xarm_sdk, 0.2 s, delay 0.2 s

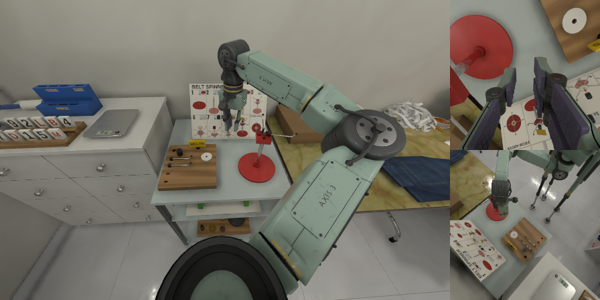R 723 -58 227, 3 -2 -100, 51 86 0, 21. Base. Head -3 45. Camera 237 -4 586, 70 -4 -71, -5 -100 0
arm.set_servo_cartesian([723.1, -58.0, 227.5, -179.8, 1.9, 149.3])
arm.set_gripper_position(147)
base.move(0.0, 0.0, 0.0)
head.move(-2.9, 45.4)

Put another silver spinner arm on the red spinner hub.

arm.set_servo_cartesian([710.2, 53.1, 183.8, -179.9, 1.1, 121.8])
arm.set_gripper_position(156)
base.move(0.0, -0.2, 0.0)
head.move(-2.8, 45.4)
